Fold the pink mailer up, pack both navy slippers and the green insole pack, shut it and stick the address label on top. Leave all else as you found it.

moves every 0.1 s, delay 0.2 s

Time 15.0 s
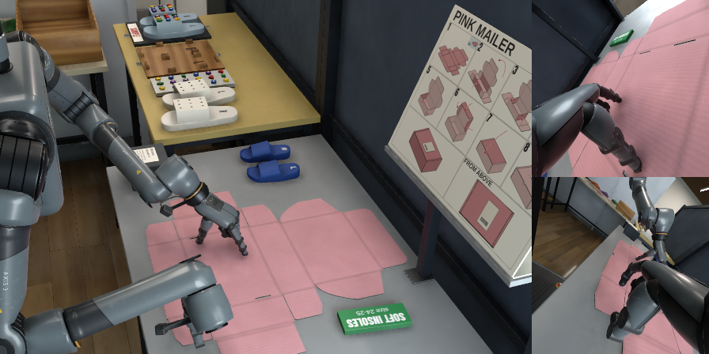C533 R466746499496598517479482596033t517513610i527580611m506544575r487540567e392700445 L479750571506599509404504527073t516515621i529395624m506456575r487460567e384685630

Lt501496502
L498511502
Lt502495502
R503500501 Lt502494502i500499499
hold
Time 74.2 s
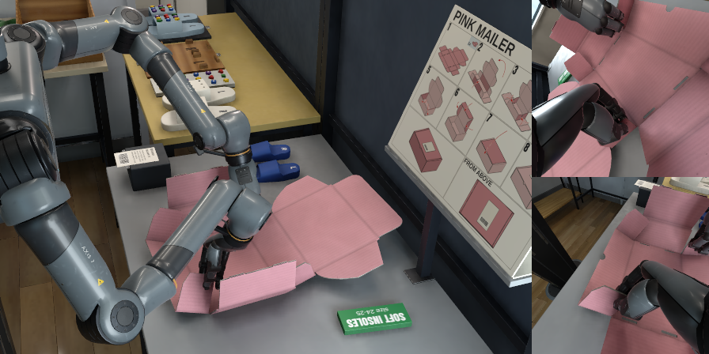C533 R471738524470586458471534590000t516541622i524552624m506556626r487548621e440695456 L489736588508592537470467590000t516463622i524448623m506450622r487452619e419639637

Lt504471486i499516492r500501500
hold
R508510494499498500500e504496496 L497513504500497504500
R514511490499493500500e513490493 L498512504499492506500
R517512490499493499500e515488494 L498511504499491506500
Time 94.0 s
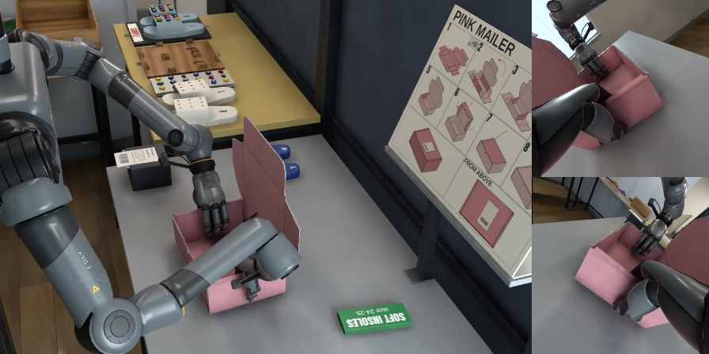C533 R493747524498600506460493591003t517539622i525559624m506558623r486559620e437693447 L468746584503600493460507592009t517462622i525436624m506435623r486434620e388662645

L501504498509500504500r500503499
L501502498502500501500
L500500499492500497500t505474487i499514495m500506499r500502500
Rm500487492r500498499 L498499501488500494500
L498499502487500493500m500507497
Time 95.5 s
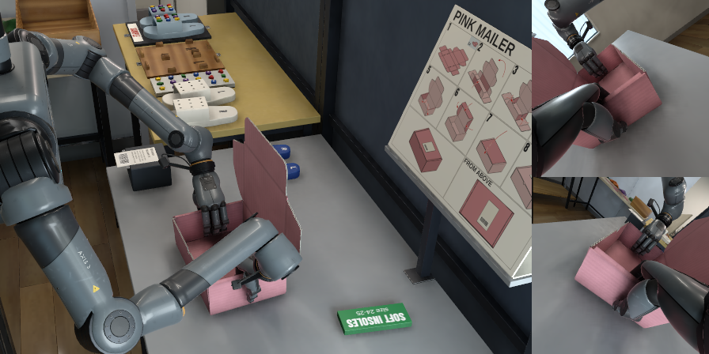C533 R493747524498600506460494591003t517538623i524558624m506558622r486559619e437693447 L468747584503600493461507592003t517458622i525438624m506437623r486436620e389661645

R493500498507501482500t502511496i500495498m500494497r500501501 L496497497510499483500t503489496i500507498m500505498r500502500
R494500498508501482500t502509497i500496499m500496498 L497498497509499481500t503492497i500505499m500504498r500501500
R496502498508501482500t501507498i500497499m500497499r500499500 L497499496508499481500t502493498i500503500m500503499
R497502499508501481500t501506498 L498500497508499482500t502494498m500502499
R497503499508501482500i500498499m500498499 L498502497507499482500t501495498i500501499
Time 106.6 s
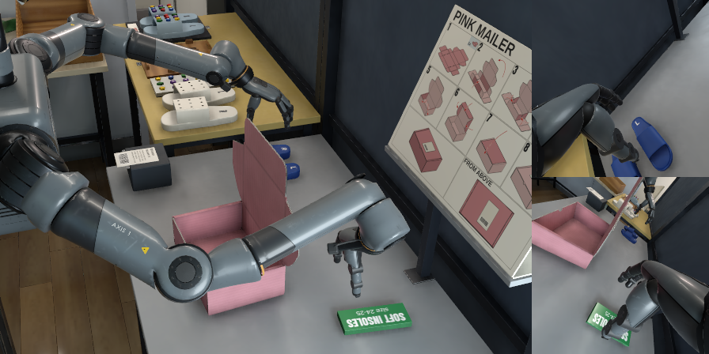C533 R544719506500600500483500599086t517495624i528597625m506598625r483598621e468676456 L507713652509600500400509502086t516505623i528402625m506402625r483402621e391650650

R500521500e500522500 L500521500e500522500
R500519500e500522500 L500519500e500521500
R500514500e500519499 L500514500e499518501
hold
hold
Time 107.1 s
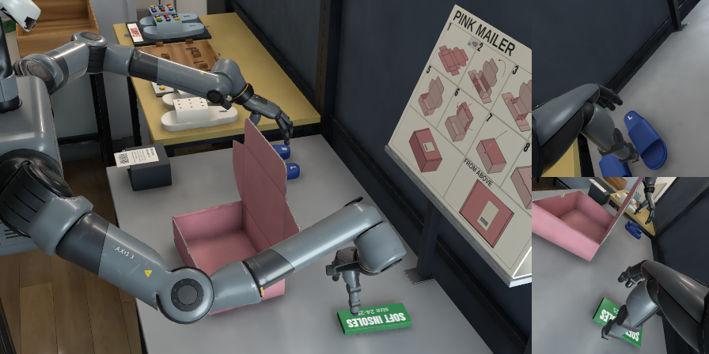C533 R544730506500600500483500599086t517495624i528597625m506598625r483598621e468687456 L507724652509600500400509502086t516505623i528402625m506402625r483402621e391661650

L499499500
hold
hold
R500501500 L501516499500501500500
L501530498500502500500
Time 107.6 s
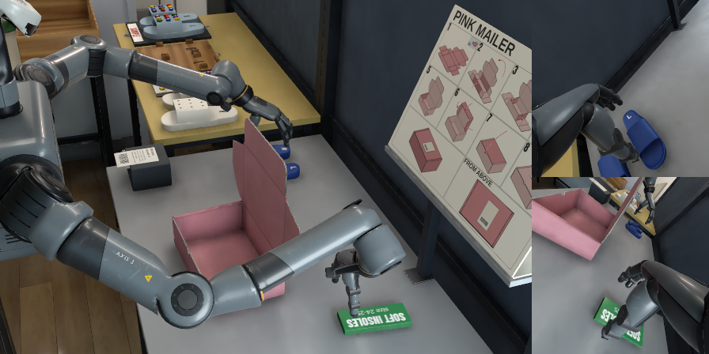C533 R544730506500600500483500599086t517495624i528597625m506598625r483598621e468688456 L507724652509600500400509502086t516505623i528402625m506402625r483402621e391661650

L501535498500502500500
L501530500
L500528499500501500500
L500524499
L499518500
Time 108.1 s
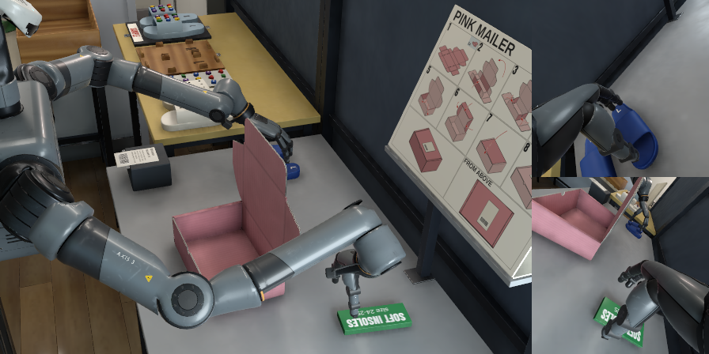C533 R544730506500600500483500599086t517495624i528597625m506598625r483598621e468688456 L508740652509600499400509504086t516505623i528402625m506402625r483402621e394669648

L499511500
L500505500
hold
hold
hold
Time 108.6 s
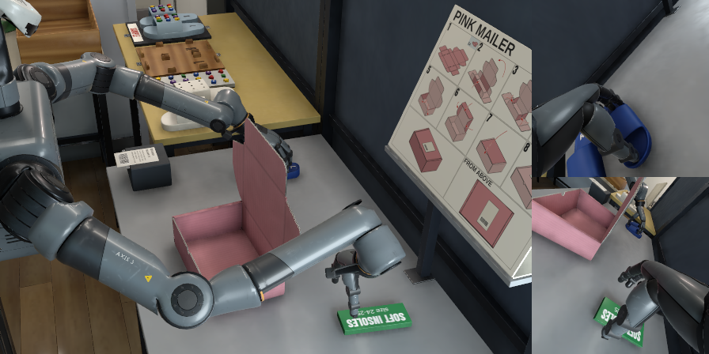C533 R544730506500600500483500599086t517495624i528597625m506598625r483598621e468688456 L508745652509600500400509505086t516505623i528402625m506402625r483402621e395672647

Lt502490501i499507501m500507500
Lt502489501
Lt502491501i499507501m500505500
Lt501494500i499507500m500503500
Lt501495500i499507500m500503500
Lt501494500i499507500m500504500
Lt501494500i499507500
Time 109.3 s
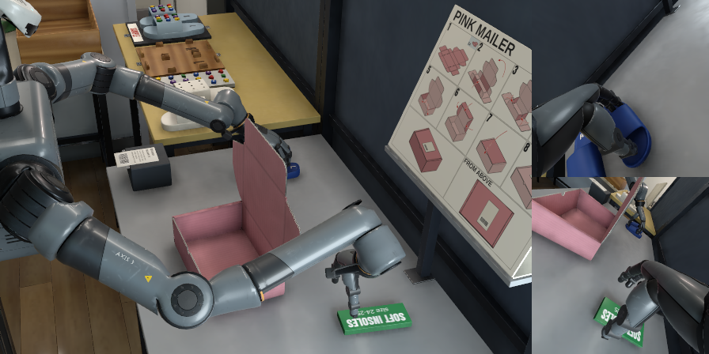C533 R544730506500600500483500599086t517495624i528597625m506598625r483598621e468688456 L508745652508600500400508505066t518495624i527414626m506410624r483402621e395672647

Lt501494500i499507500m500503500
Lt501494500i499507500
Lt501495500i499507500
Lt501495499i499507499
Lt501494499i499507499m500502500
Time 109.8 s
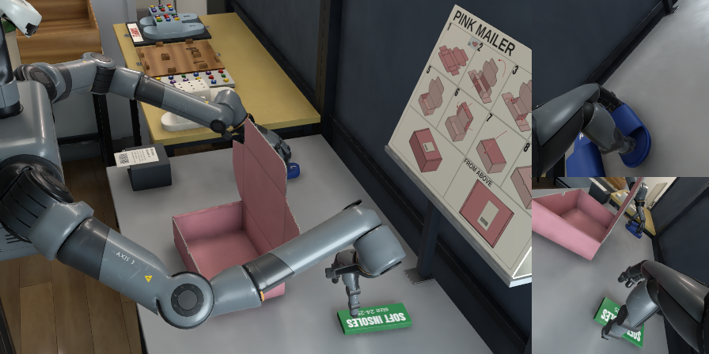C533 R544730506500600500483500599086t517495624i528597625m506598625r483598621e468688456 L508745652508600500400508505053t519488624i526424626m506413624r483402621e395672647

L500499500i499507499m500503499
L500492500i499507499m500504500
L500481501m500503500
L500468501m500502500
L499458500
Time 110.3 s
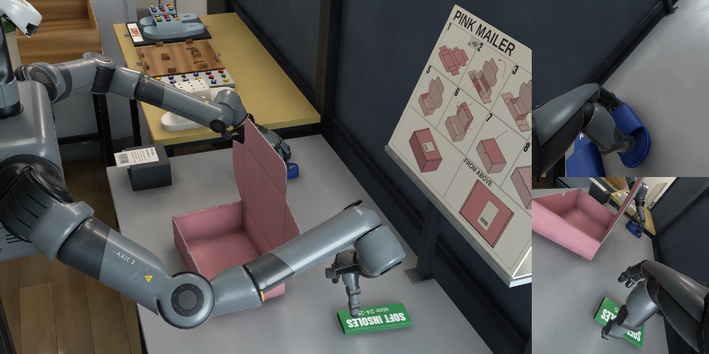C533 R544730506500600500483500599086t517495624i528597625m506598625r483598621e468688456 L508743652509600500400509505048t519487623i526428625m506417624r483402621e394670648

L494455497500502500500e487475507
L484459494500505500500e482471508
L467470488501510499500e467472508
L452484482502515499500e456472506
L443492479502518498500
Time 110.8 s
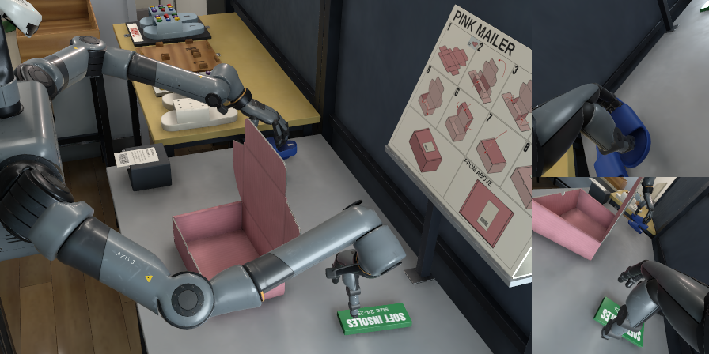C533 R545730506500600500483500599086t517495624i528597625m506598625r483598621e468688456 L501721649510600500401510512047t520487623i526429625m506418624r483402621e384657652

L442496479501519498500
L443497478501519499500
L444498477501519499500
L448498471502520499500
L455497463502521499500
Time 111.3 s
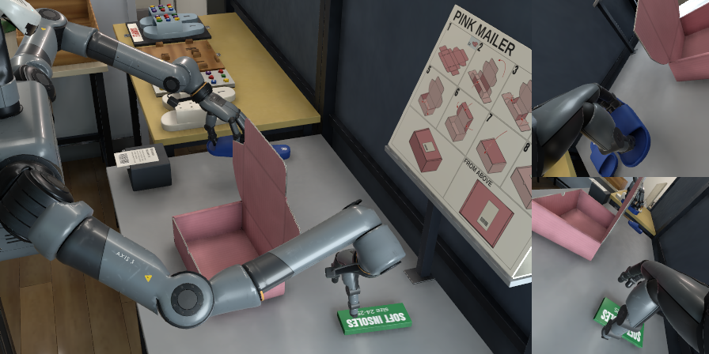C533 R544730506500600500483500599086t517495624i528597625m506598625r483598621e468688456 L470718639514599501412512545046t520487623i526430625m506418624r483402621e361639650

L471498452502522499500
L488500444502522498500
L501500441502521498500
L507500441501519499500
L510501441501518499500
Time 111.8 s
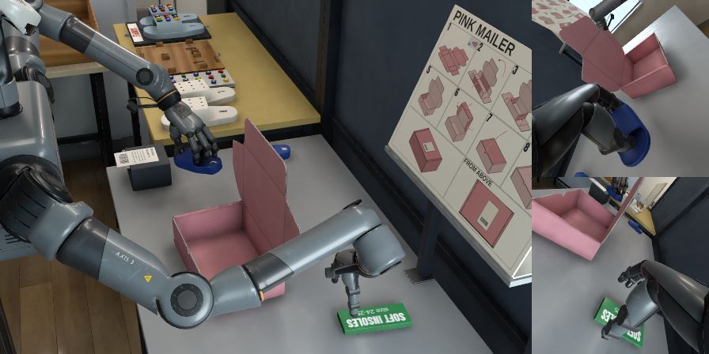C533 R544730506500600500483500599086t517495624i528597625m506598625r483598621e468688456 L457718613518598500436512576046t520487623i526430625m506418624r483402621e357633648

L513500442502518498500e529534512
L517500445502516498500e535537510
L522501451501513498500e541538506
L526502457501511498500
L528502462501509498500
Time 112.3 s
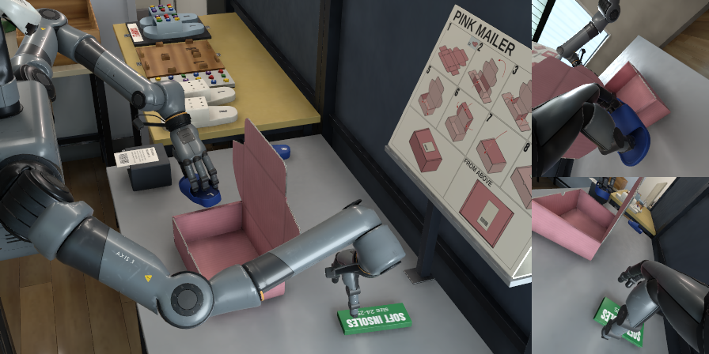C533 R544730506500600500483500599086t517495624i528597625m506598625r483598621e468688456 L463718586520598498460510591046t520486623i526430625m506418624r483402621e374652653

L530502466501508499500
L531501467501508499500i500504499
L532502467501507498500i500505499
L530502469500506498500
L518501481500504499500
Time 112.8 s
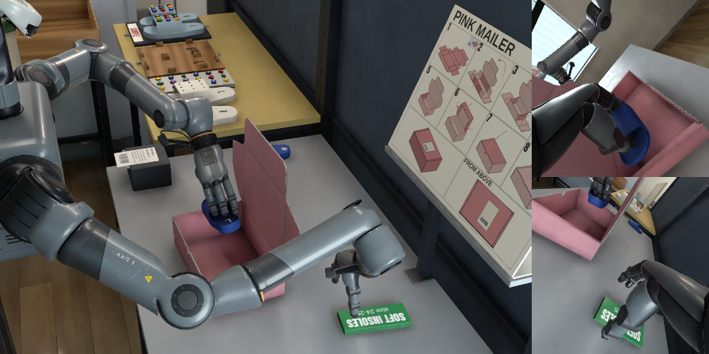C533 R544730506500600500483500599086t517495624i528597625m506598625r483598621e468688456 L478719566521598497476509597045t520486623i526431625m506418624r483402621e399667647

hold
hold
L498499501
L500502501
L504516504500497500500
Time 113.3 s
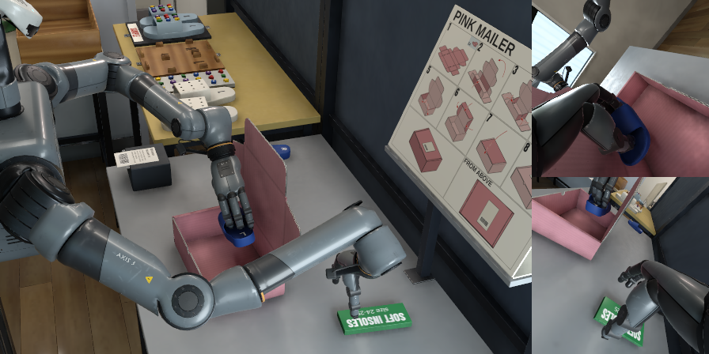C533 R544730506500600500483500599086t517495624i528597625m506598625r483598621e468688456 L484719559522597496481509598045t520486623i525432625m506418624r483402621e405670643

L506531507500494500500
L505536506500494500500e498512497
L502534503e499512496
L500532501500499499500
L499530500
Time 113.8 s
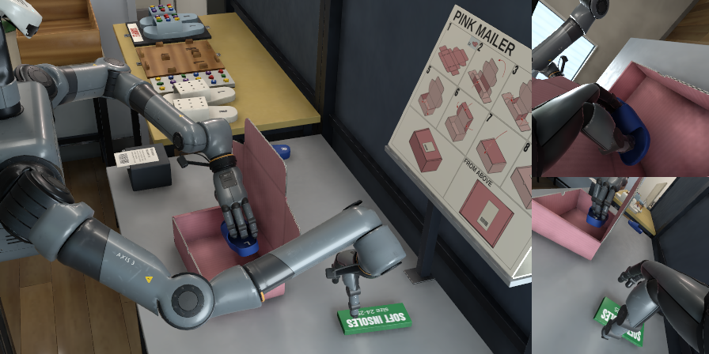C533 R544730506500600500483500599086t517495624i528597625m506598625r483598621e468688456 L487732561522598497474508596045t520486623i525432624m506418624r483402621e404675642

L500523500
L500515500
L499507499
L499502500
hold
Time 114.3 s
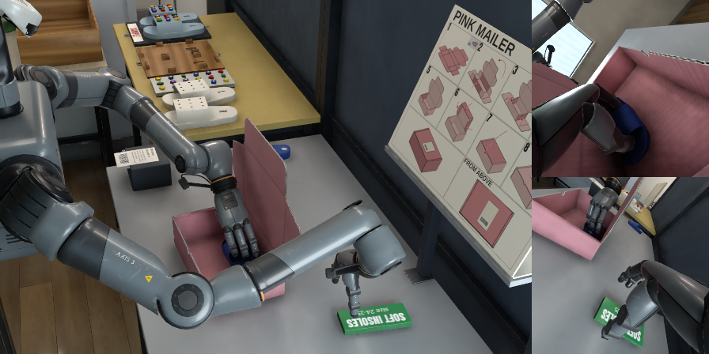C533 R544730506500600500483500599086t517495624i528597625m506598625r483598621e468688456 L487744561522597497474509596045t519486623i525432624m506418624r483402621e404680640

hold
Lt501498500i500502500
Lt500501500i500501500
Li500499500m500499500r500499500
Lt500502500i500498500m500498500r500498500
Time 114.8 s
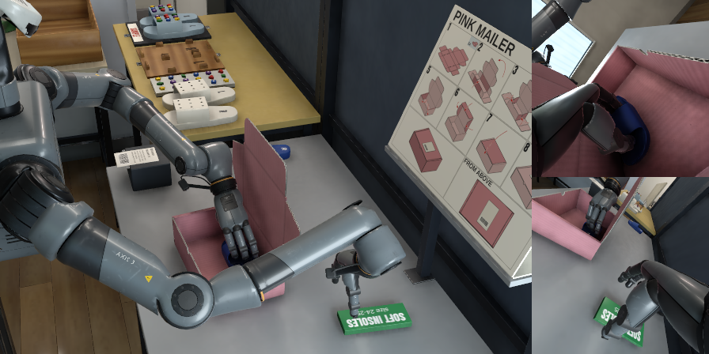C533 R544730506500600500483500599086t517495624i528597625m506598625r483598621e468688456 L487744561522597497474509596046t519487623i525432625m506418624r483402621e404680640

L500498500t500502500i500497500m500497500r500497500
L500495500t500503500i500497500m500496500r500496500
L500487500t499509500i501487500m500491500r499494500
L500480500t499513500i502478500m500487500r499494500
L500472500t499515500i502478500m500485500
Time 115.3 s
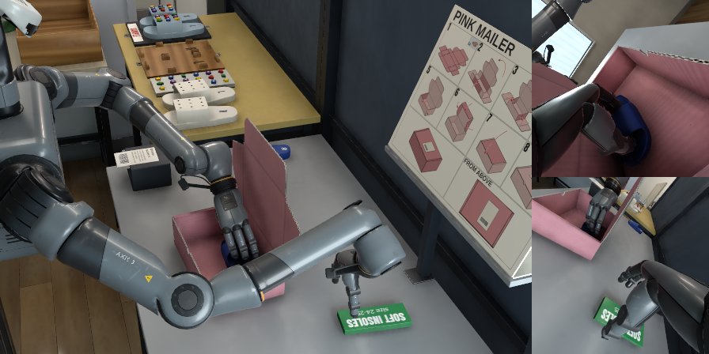C533 R544730506500600500483500599086t517495624i528597625m506598625r483598621e468688456 L487742561522597497474509596056t519492623i526426625m506413624r482397622e404679641

L500467500t499509500i501485499m500491500
L497462501t499503500m500498500
L493460505500499501500i500498500m500503500
L480468517499495501500
L465479530498491501500e455471520
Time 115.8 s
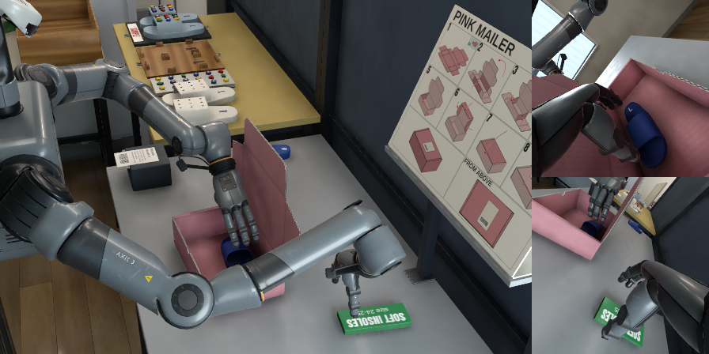C533 R544730506500600500483500599086t517495624i528597625m506598625r483598621e468688456 L485724562522597498473509596087t517505623i528402624m506401624r482393621e402671644

L455489539498489501500
L453495544498487501500
L458500549498485502500
L466501554498483502500r500501500
L475501560498481502500r500503500
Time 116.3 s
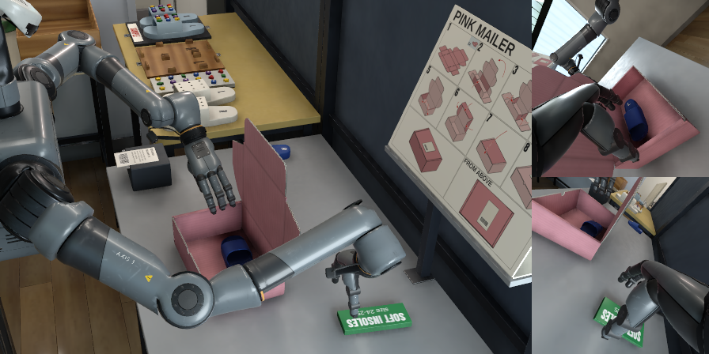C533 R544730506500600500483500599086t517495624i528597625m506598625r483598621e468688456 L466718581522598499456511589086t517505624i528403625m506402624r482393621e372652653

L483501563497479503500r500504500
L488500565497478503500r500504500
L490500565498478502500r500504500
L495500565498477502500r500504500
L503500564497477502500r500504500
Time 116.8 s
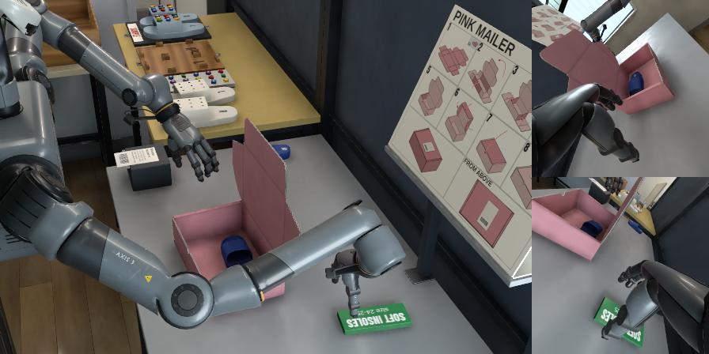C533 R544730506500600500483500599086t517495624i528597625m506598625r483598621e468688456 L456718618518598501423513562086t517505624i528403625m506402624r483399621e354629646

L516501561497477502500
L530501556498478502500
L540501550498479502500
L546501547499480502500
L548500545499481502500e532539513
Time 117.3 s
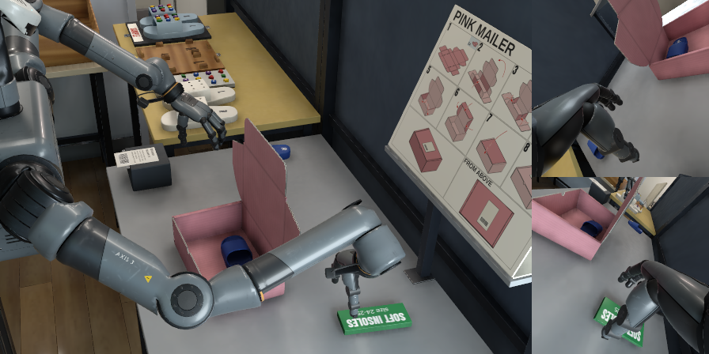C533 R544730506500600500483500599086t517495624i528597625m506598625r483598621e468688456 L465718646514599502405513529086t517505623i528403625m506402624r483402621e358636649

L549500545499480501500e537535509
L550500545499480501500
L548502542499481501500
L540512535500484500500
L529521525501488500500
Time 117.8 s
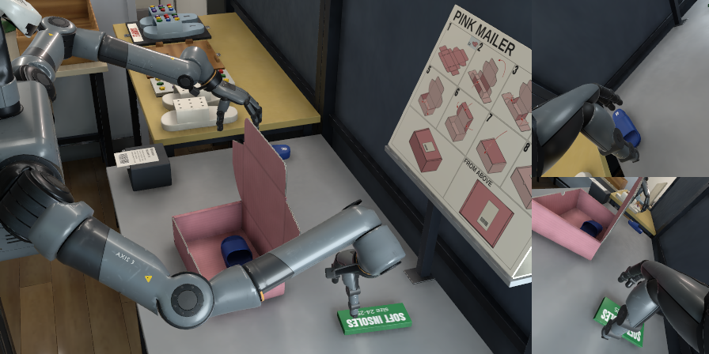C533 R544730506500600500483500599086t517495624i528597625m506598625r483598621e468688456 L491718670509600501401509492086t517505623i528403625m506402624r483402621e379656652

L515516513501494500500
L505505503
hold
hold
hold
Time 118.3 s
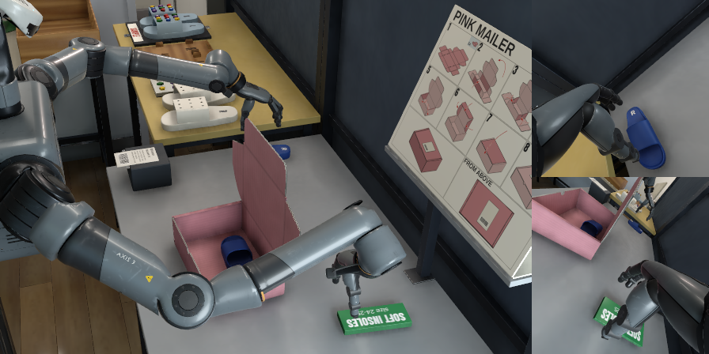C533 R544730506500600500483500599086t517495624i528597625m506598625r483598621e468688456 L502724679508600502403508478086t517505623i528403625m506402624r483402621e389663650

hold
L501500500
L502500500
hold
hold
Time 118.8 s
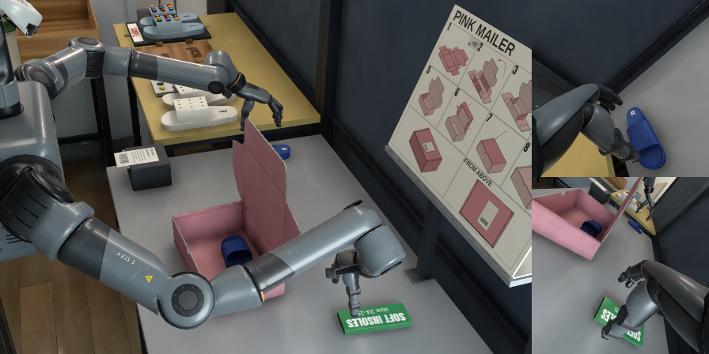C533 R544730506500600500483500599086t517495624i528597625m506598625r483598621e468688456 L502724679508600502403509478086t517505623i528403625m506402624r483402621e389663650

hold
L501514500500504500500
L501529500500507500500
L501534499500506500500
L501530500500503500500
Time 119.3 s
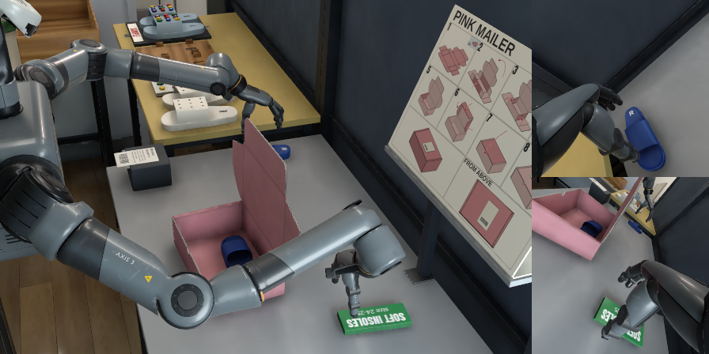C533 R544730506500600500483500599086t517495624i528597625m506598625r483598621e468688456 L503732679508600501402508484086t517505623i528403625m506402624r483402621e391666649

L500526500
L499523499
L499518499
L500511500
L500505501
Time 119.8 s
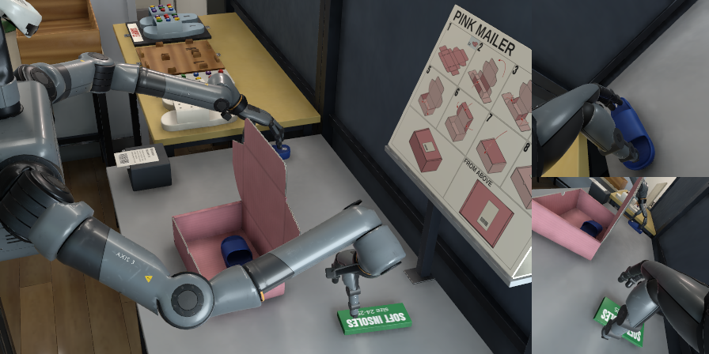C533 R544730506500600500483500599086t517495624i528597625m506598625r483598621e468688456 L503744679508600501401508486086t517505623i528403625m506402624r483402621e394673647

hold
L500502500t500499500m500499501
hold
Lt501494500i500503500m500506500
Lt502485502i499507501m500507500
hold
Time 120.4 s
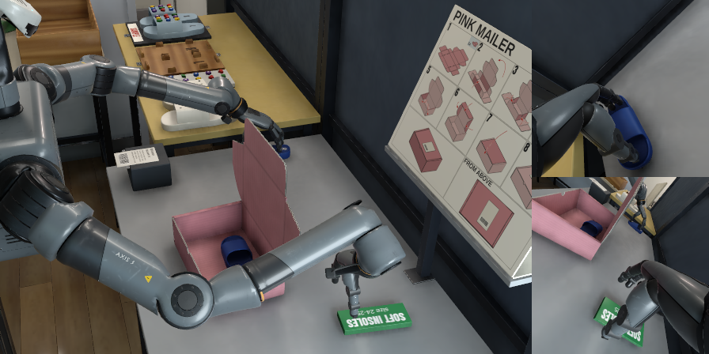C533 R544730506500600500483500599086t517495624i528597625m506598625r483598621e468688456 L503745679508600501401508486082t517503623i528405625m506405625r483402621e395673647

Lt502487501i499507500m500503500
Lt502487501i499507501m500502500
Lt502488501i499507501m500502500
Lt501488500i499507500
Li499507500
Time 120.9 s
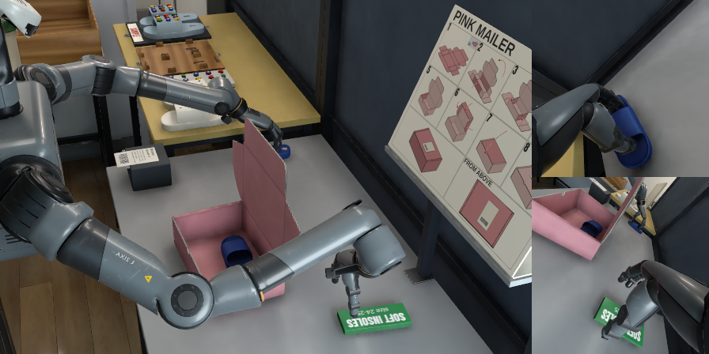C533 R544730506500600500483500599086t517495624i528597625m506598625r483598621e468688456 L503745679508600501401508486060t519489625i527415626m506410625r483402621e395673647

Lt501494500i499507500
Li499507500
Li499507499
Li499507499
Li499507499
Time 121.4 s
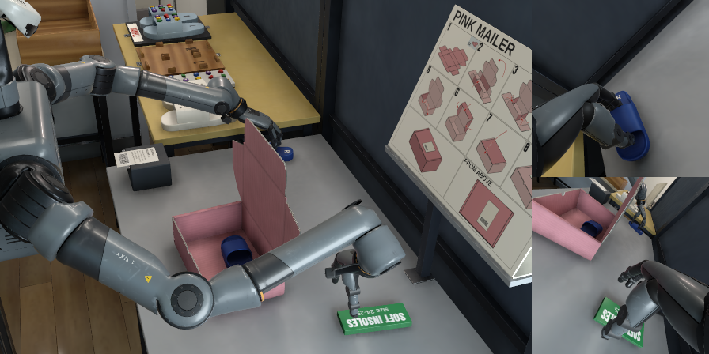C533 R544730506500600500483500599086t517495624i528597625m506598625r483598621e468688456 L503745679508600501401508486049t520483626i526424626m506411625r483402621e395673647

L500500500i499507499
L500493500i499507499
L501483501
L501468501i499507499e494482506
L499458499500501500500
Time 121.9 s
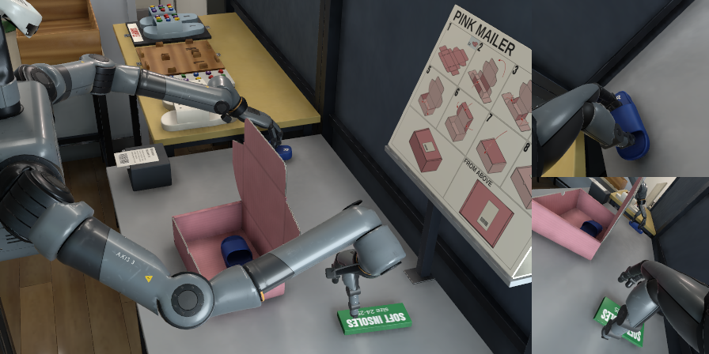C533 R544730506500600500483500599086t517495624i528597625m506598625r483598621e468688456 L503742679508600501401508486047t520484626i526430625m506411625r483402621e394672647

L495455495500502500500
L488459489500504500500
L475471478499509500500
L463483467499513500500
L457492460499515500500
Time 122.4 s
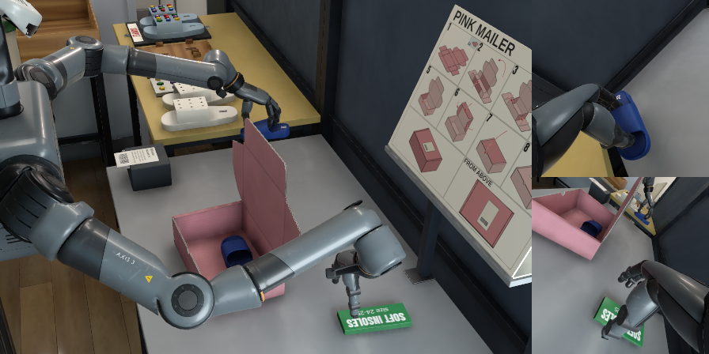C533 R544730506500600500483500599086t517495624i528597625m506598625r483598621e468688456 L495721672509600501400509496046t520484626i525432625m506411625r483402621e383660652

L456496459499516500500
L456497459499516501500
L456498458499516501500
L456498458499516500500
L458497458498516500500
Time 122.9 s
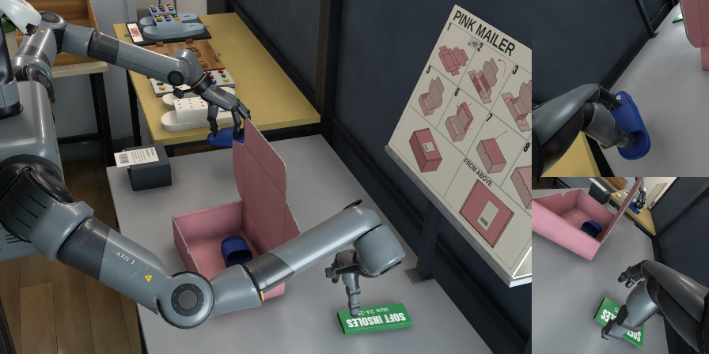C533 R544730506500600500483500599086t517495624i528597625m506598625r483598621e468688456 L473719653509600499403509522046t520484626i525432625m506411625r483402621e362643651

L464498453498517501500
L474498448499519501500
L486499444499519501500
L498499442499519501500
L505500441499519500500
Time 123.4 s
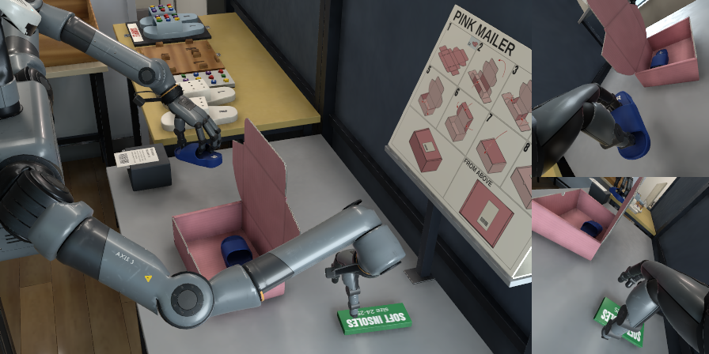C533 R544730506500600500483500599086t517495624i528597625m506598625r483598621e468688456 L456718624507600496416508554046t520484626i525432625m506411625r483402621e355630646

L509500442499518500500
L511500441499518500500e524531512
L511500441500517500500e528536511
L512500443500515500500e534537508
L513501447499513500500
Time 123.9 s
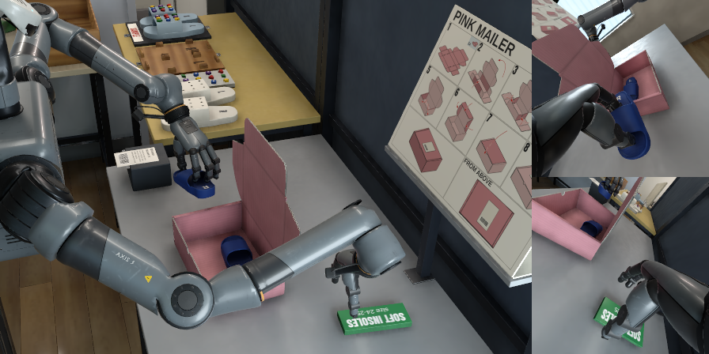C533 R544730506500600500483500599086t517495624i528597625m506598625r483598621e468688456 L459718595505600494437508577046t520484626i525432625m506411625r483402621e365645652

L514501452499512499500
L514502455499510499500
L515502457500508500500
L515501457500507500500
L516501457500508499500
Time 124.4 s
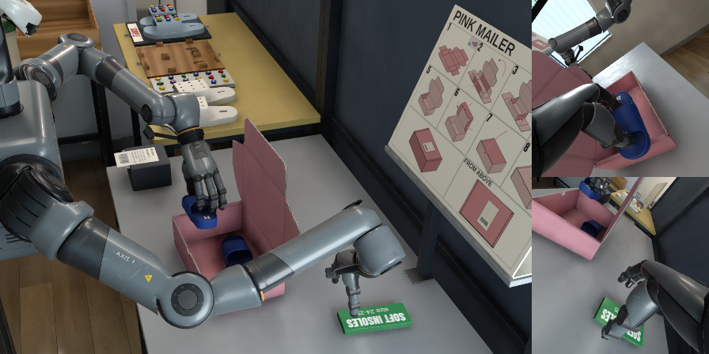C533 R544730506500600500483500599086t517495624i528597625m506598625r483598621e468688456 L467719567503600493455508589046t520484626i525433625m506411625r483402621e386664651

L514502460500507499500
L509501476500504499500
L503500492
L499500500499500500500
hold
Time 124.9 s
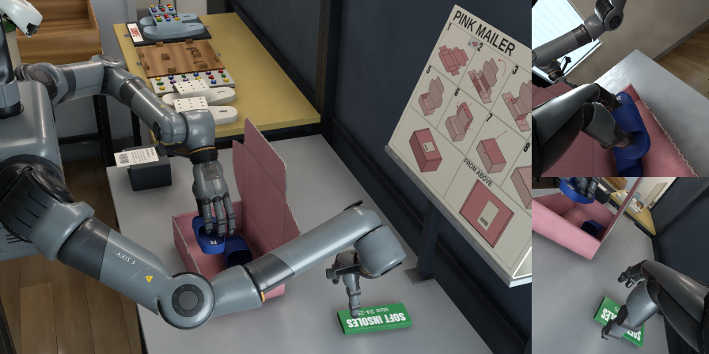C533 R545730505500600500483500599086t517495624i528597625m506598625r483598621e468688456 L472720553503600493463508592045t520484626i525433625m506411625r483402621e401672644

hold
L502516500500492500500
L503533500500486500500
L500538499500489499500
L499535499500494499500
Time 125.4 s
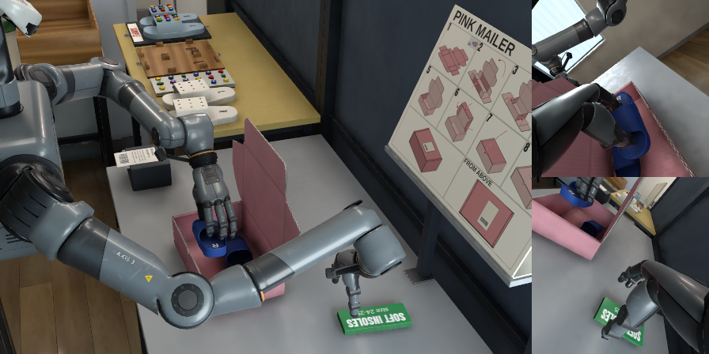C533 R544730506500600500483500599086t517495624i528597625m506598625r483598621e468688456 L472726553503600492453508588045t520484626i525433625m506411625r483402621e399676644

L499533500e497514495
L499531500
L500523500
L500515499
L499507500
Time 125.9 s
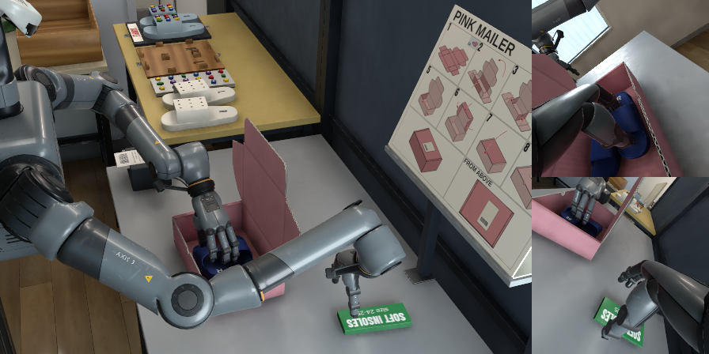C533 R544730506500600500483500599086t517495624i528597625m506598625r483598621e468688456 L472744553504600493449509585045t520483626i525433625m506411625r483402621e397684641

L499503501i500499500
hold
hold
Lt500497500
Lt500499500i500501500
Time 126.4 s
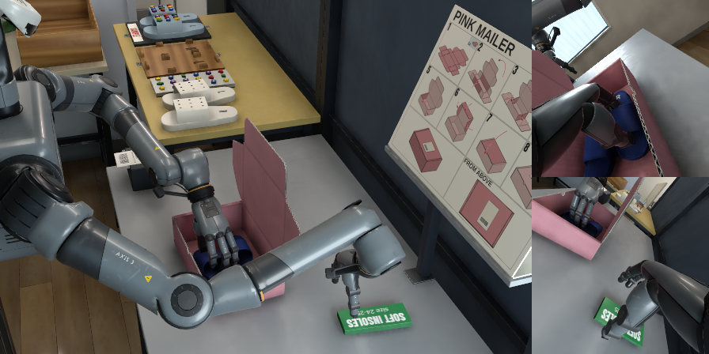C533 R544730506500600500483500599086t517495624i528597625m506598625r483598621e468688456 L472745553505600493449509585046t520483626i526429625m506411625r483402621e397685641

Lt500501500i500501500r500499500
Lt500502500i500500499m500498500r500498500
L500499500t500502501i500499500m500497500r500497500
L500496501t500503501i500498500m500497500r500497500
L500488501t500508501i501494500m500494500r499494500
L500479500t499518498i502483499m500491500r499494500
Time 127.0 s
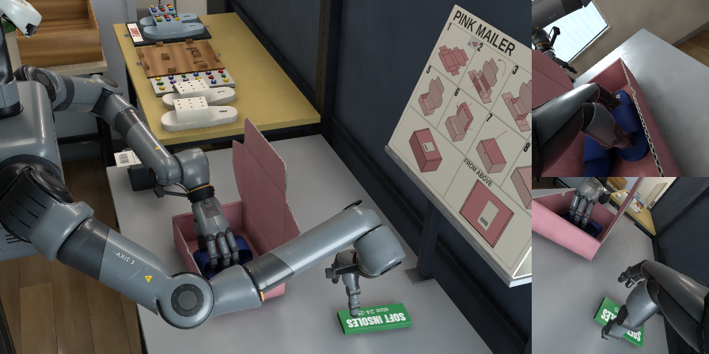C533 R544730506500600500483500599086t517495624i528597625m506598625r483598621e468688456 L472744553504600493449509585052t520486627i526427625m506408625r483399621e397685641

L500472500t498520497i502479499m500494500
L501466500i502481500m500498500
L500462502499499501500i501490500m500501500r500501500
L499459507498496501500t499502500i500497500r500502500
L495467524494488503500t499499500r500503500
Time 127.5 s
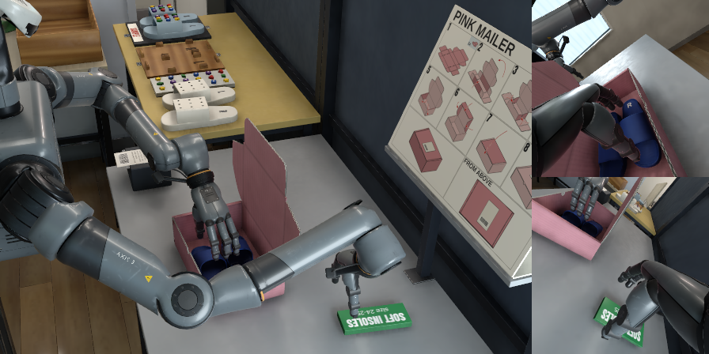C533 R544730506500600500483500599086t517495624i528597625m506598625r483598621e468688456 L472728553505600492448509585090t518508624i528402625m506401625r482394621e398678644

L491477540490480505500t499497500r500504500
L488487550487476506500t500496500r500504500
L487493554486474506500t500497500r500504500
L487497555486473506500r500504500
L487498554486473506500
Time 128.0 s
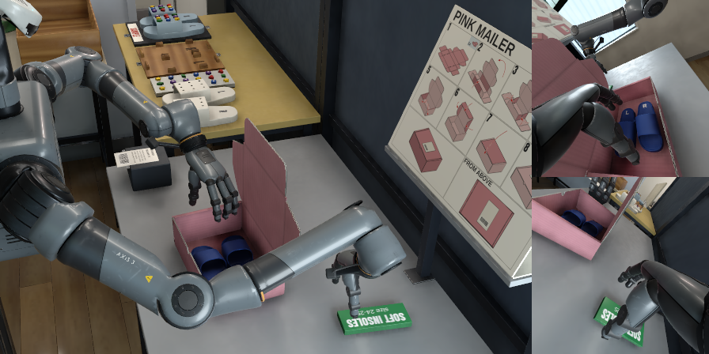C533 R544730506500600500483500599086t517495624i528597625m506598625r483598621e468688456 L468717574502597475421517559087t517505623i528402625m506402625r483400621e376663652

L487498554486473506500
L486497555486473506500
L487497554486473506500
L491497553487473506500
L502499551488476506500
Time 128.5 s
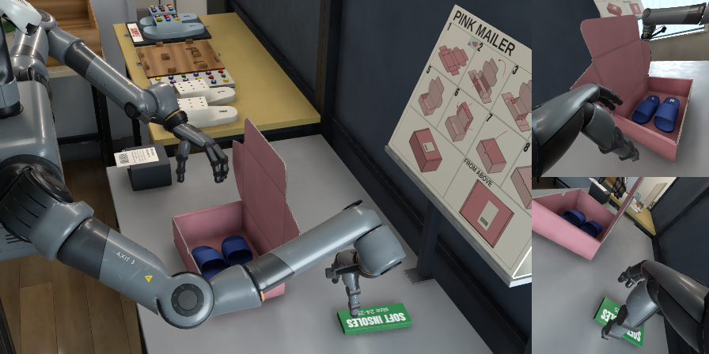C533 R544730506500600500483500599086t517495624i528597625m506598625r483598621e468688456 L462715599509589454402517514085t517504624i528402625m506402625r483402621e356637649

L515501547490479505500
L528502538492484504500
L535503531494488503500
L539503528495490502500e518536511
L540503527496490502500
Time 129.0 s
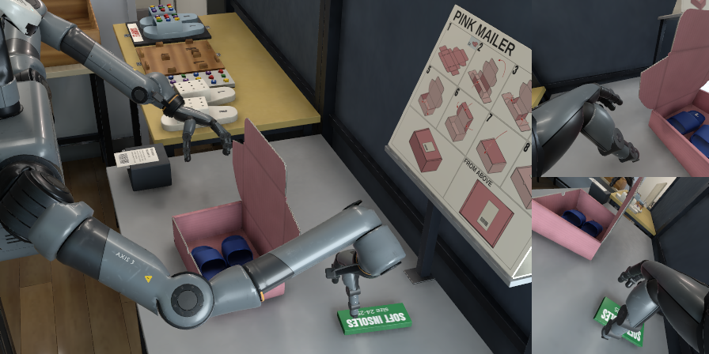C533 R544730506500600500483500599086t517495624i528597625m506598625r483598621e468688456 L473714624521579443404505472086t517504623i528402625m506402625r483402621e358641650

L541502526496490502500
L537503524496491502500
L524502516498494501500
hold
hold
